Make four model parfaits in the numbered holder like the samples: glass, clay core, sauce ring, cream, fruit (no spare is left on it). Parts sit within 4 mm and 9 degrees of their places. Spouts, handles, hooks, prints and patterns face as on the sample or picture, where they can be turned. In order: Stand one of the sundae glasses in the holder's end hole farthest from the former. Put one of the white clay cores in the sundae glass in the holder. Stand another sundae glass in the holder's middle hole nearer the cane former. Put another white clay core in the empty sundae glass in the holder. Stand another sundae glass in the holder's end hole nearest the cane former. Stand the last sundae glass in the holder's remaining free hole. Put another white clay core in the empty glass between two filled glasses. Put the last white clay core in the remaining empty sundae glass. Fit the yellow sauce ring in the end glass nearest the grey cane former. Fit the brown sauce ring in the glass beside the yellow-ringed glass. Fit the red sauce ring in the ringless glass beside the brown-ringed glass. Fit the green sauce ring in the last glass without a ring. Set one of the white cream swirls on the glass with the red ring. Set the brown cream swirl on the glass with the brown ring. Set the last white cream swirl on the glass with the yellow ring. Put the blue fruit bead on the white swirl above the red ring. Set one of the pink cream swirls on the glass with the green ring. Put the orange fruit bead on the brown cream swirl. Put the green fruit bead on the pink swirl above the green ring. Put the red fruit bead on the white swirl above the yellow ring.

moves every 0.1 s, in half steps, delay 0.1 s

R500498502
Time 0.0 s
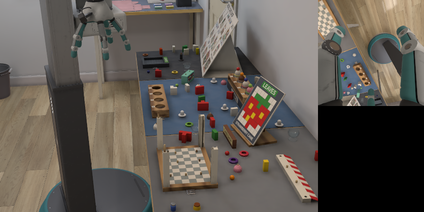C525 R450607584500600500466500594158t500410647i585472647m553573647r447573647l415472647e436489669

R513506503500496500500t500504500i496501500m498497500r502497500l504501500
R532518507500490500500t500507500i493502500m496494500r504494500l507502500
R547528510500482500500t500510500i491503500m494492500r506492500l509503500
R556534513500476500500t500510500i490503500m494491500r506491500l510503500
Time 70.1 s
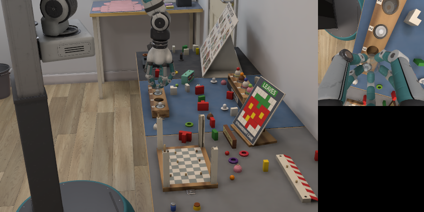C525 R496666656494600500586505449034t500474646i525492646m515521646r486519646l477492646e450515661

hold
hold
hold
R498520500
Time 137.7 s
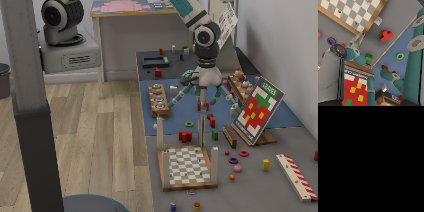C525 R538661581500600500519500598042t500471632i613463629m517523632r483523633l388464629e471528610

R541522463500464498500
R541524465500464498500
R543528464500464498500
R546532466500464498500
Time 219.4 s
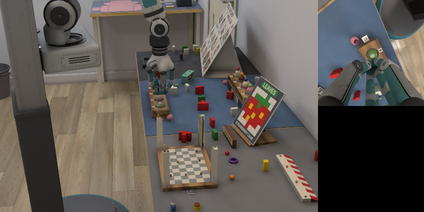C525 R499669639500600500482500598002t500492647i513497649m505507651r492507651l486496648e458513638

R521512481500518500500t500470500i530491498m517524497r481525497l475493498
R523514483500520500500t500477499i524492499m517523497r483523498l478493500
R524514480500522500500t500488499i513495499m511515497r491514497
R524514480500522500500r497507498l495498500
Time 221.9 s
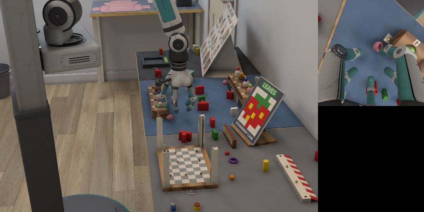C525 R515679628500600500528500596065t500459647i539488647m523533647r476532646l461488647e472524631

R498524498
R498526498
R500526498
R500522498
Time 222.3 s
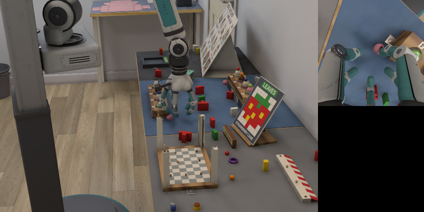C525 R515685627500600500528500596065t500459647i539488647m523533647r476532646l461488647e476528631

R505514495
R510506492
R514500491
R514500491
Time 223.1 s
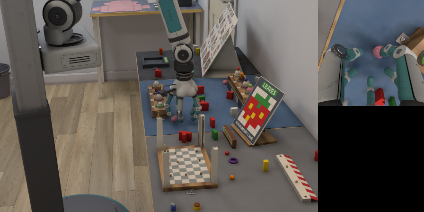C525 R520688625500600500528500596065t500459647i539488647m523533647r476532646l461488647e479532629

R514498489
R514498489
R514498491
R514498491
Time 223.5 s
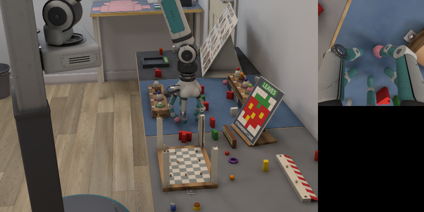C525 R523687622500600500528500596065t500459647i539488647m523533647r476532646l461488647e480533628

R512500491
R512500491
R514498491
R514498491i499499500
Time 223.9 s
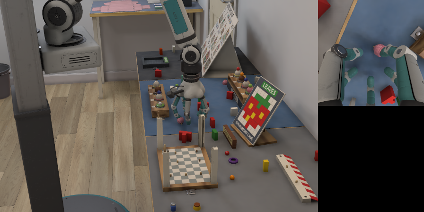C525 R527688621500600500528500596065t500459647i539488647m523533647r476532646l461488647e481534627

R509494494
R502488498
R498482498
R498478498
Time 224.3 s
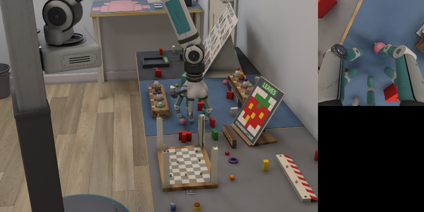C525 R528686620500600500528500596065t500459647i538487647m523533647r476532646l461488647e480533626

R498474500
R498474500
R500474500
R498478500
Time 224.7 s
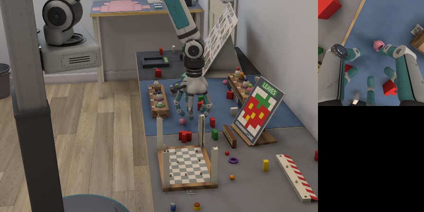C525 R529681620500600500528500596065t500459647i538487647m523533647r476532646l461488647e477530627

R498486500
hold
hold
hold
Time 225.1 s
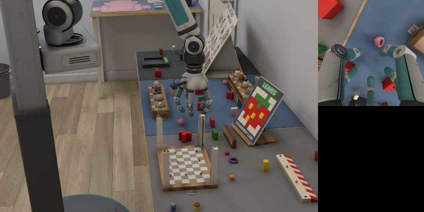C525 R529679620500600500528500596065t500459647i538487647m523533647r476532646l461488647e476529627

R486498501500506500500t500498500i502500500m502502500r499502500l499499500
R474496503500510500500t500495500i505499500m504504500r497505500l495498500
R468494505500512502500t500492500i508498500m505507500r495507500l492497500
R468494505503512505500t500490500i510497500m506509500r494509500l490496500
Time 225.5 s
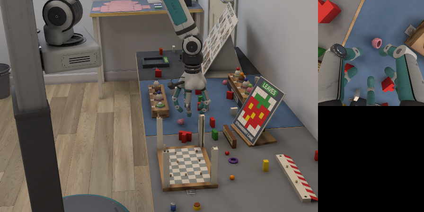C525 R525678620500600500532500595071t500456647i541487647m526535647r474535647l459487647e475527627

R468494505509514512500t500489500i511496500m507510500r493510500l489496500
R466496503516516519500t500488500i512496500m507510500r493510500l489496500
R464496504519516522500t500489500i512496500m507509500r493510500l489496500
R464496506519516522500
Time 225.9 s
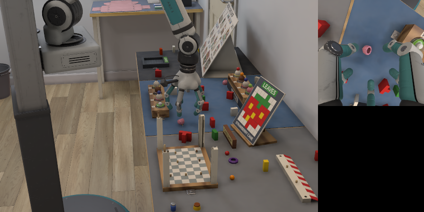C525 R518678621490599509543496590098t500443647i554483647m533546647r467546647l447482647e475527624

R470494504514514516500t500496500l495499500
R474496503508510509500
R474496503505508503500l499500500
R477496505502508500500
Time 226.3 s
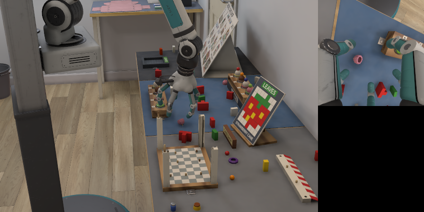C525 R512677623481596519551493586109t500437647i560481647m537550647r463551647l441481647e474528622

R486496503
R494498501500502500500
hold
hold
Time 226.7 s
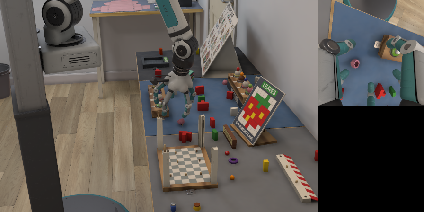C525 R509677623482596520554493584110t500437647i560481647m537550647r463551647l440481647e473527622

R498510500
R496520501
R496522501
R498518500
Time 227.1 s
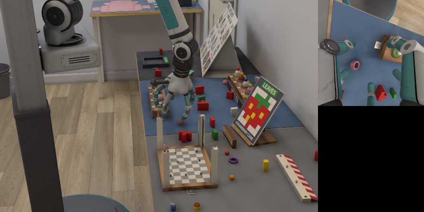C525 R509680624482596520554493584110t500437647i560481647m537550647r463551647l440481647e475529621

R498512500
R498506500
R497500503
R495498505
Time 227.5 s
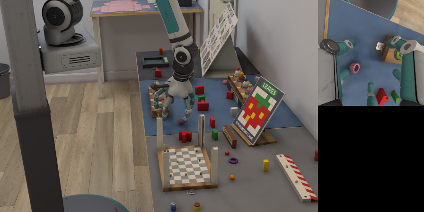C525 R509682624482596520554493584110t500437647i560481647m537550647r463551647l440481647e477530621

R493496508
R493496508
R495494507
R495494507
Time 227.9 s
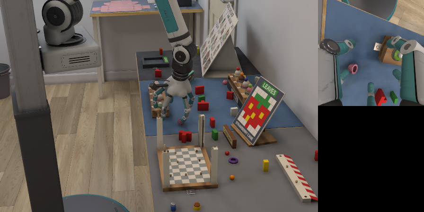C525 R508682625482596520554493584110t500437647i560481647m537550647r463551647l440481647e476529622

R493496508
R493496508
R493496508
R493496508
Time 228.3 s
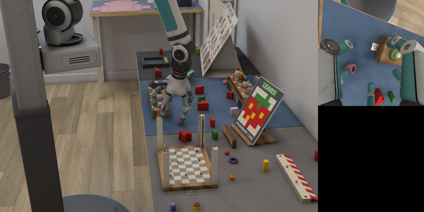C525 R507681627482596520554493584110t500437647i560481647m537550647r463551647l440481647e475529623

R493498508
R493498508
R495496507
R495496507
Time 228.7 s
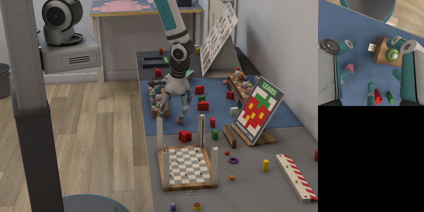C525 R506681629482596520554493584110t500437647i560481647m537550647r463551647l440481647e475528624

R493496506
R493496506
R493500508
R493504508
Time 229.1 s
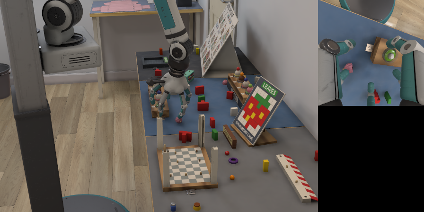C525 R506680630482596520554493584110t500437647i560481647m537550647r463551647l440481647e474527625

R493506508
R495506507
R493502508
R493496508
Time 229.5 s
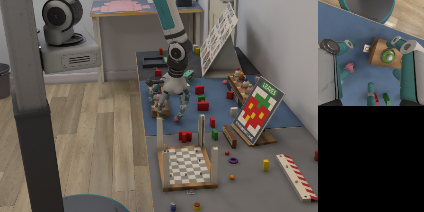C525 R505681632482596520554493584110t500437647i560481647m537550647r463551647l440480647e475528626

R493492508
R493492508
R493496508
R493498508
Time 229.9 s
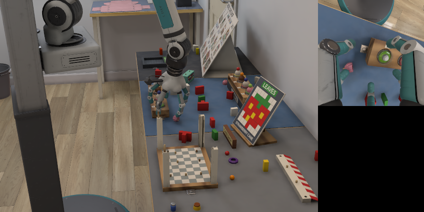C525 R504680634482596520554493584110t500437647i560481647m537550647r463551647l440480647e474527627

R495500507
R495498505
R495492503
R497484503
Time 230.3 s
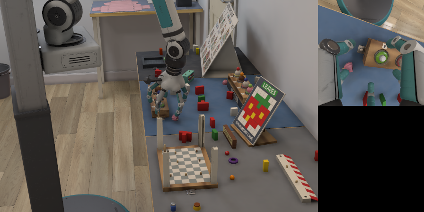C525 R503680635482596520554493584110t500437647i560481647m537550647r463551647l440480647e474526628

R498476502
R498474500
R498482498
hold
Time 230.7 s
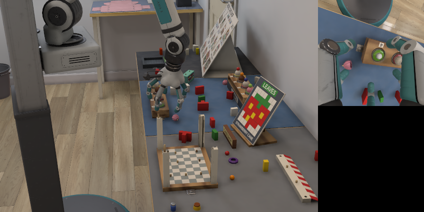C525 R503676635482596520554493584110t500437647i560481647m537550647r463551647l440480647e470523629

hold
hold
R501500494500502500500t500502500i499500500m499499500r501499500l502501500
R506502489500504500500t500505500i496501500m497496500r503496500l505502500
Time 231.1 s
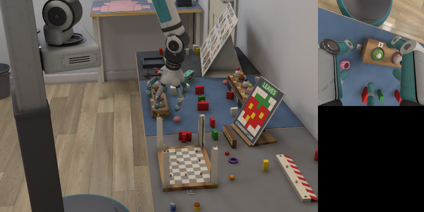C525 R503675635482596520554493584110t500437647i560481647m537550647r463551647l440480647e471523628

R507504486500506500500t500509500i492502500m495493500r505493500l508503500
R507502486500506500500t500511500i490503500m494491500r507491500l510503500
R507502486500506500500t500511500i489504500m493491500r507490500l511503500
R507502486502506500500t500511500i489504500m493490500r507490500l511504500
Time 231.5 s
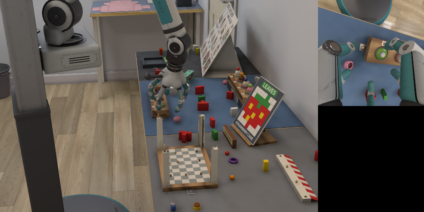C525 R505676632483596521558493581088t500449647i551483647m531542647r469542647l450484647e472524626

R507502486502506500500t500511500i489504500m493490500r507490500l511504500
R505502487500506500500t500512500i489504500m493490500r507490500l512504500
R505502487500506500500t500512500i488504500m493490500r507490500l512504500
R508502488500506500500t500511500i488504500m493490500r507490500l512504500
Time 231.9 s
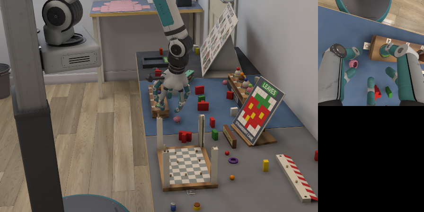C525 R506677630483596522561493579064t500461647i540487647m524532647r476532647l461488647e473526624

R510502488502506500500t500511500i488504500m493490500r507490500l512503500
R507504486502506500500t500505500i494502500m496495500r503496500l505502500
R507504486500506500500t500505500i494502500m496495500r503496500l506502500
R507502486500506500500t500503499i496501498m497497498r502497498l504501498
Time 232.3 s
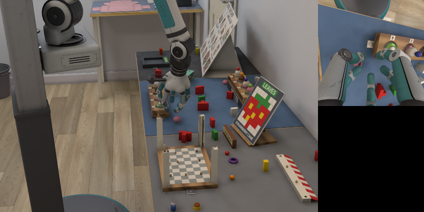C525 R508678627484596524565492576041t500472647i528491647m517523647r483523647l472491647e474527622

R507502486500506500500t500505498i492502497m496494497r505494497l507502497
R505502487500506500500t500501500i497501500m499499500r502498500l502500500
R505502487502506500500t500502499i497501499m498497499r502498499l503501499
R508502488502506500500t500502499i497501499m498497499r502498499l503501499
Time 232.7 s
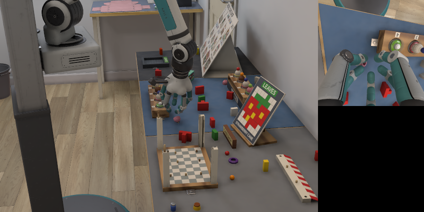C525 R510679624485596525568492573032t500476646i523493646m514519646r486520645l477492646e474528620

R508502488500504500500t500499500i501500500m500501500r499501500l499500500
R508502488500504500500t500499501m502502501r499501501l498499501
R507502486500506500500m502503502r498502502l497499502
R507502486502506500500
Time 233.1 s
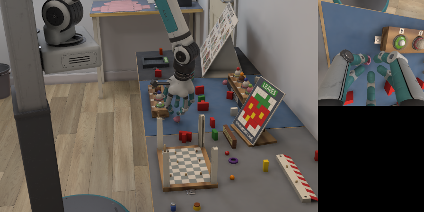C525 R512680622486596526571491570033t500475646i523493646m514519646r486520645l477492646e475530618

R507502486502506500500i501500501r500500501
R506502489500506500500
R503502493
hold
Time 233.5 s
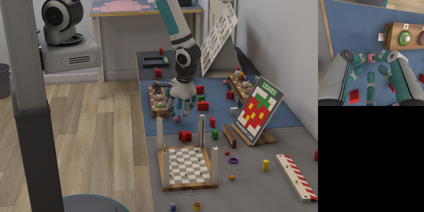C525 R514680619487595527574491567034t500475646i524493647m515520647r485520647l476492647e476531616

hold
hold
R497512503500498500500
R495524507500496500500
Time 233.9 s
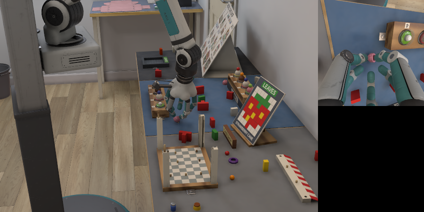C525 R514683619487595527573491568034t500475646i524493647m515520647r485520647l476492647e477532616

R496528509
R493526508
R493520506
R495512505
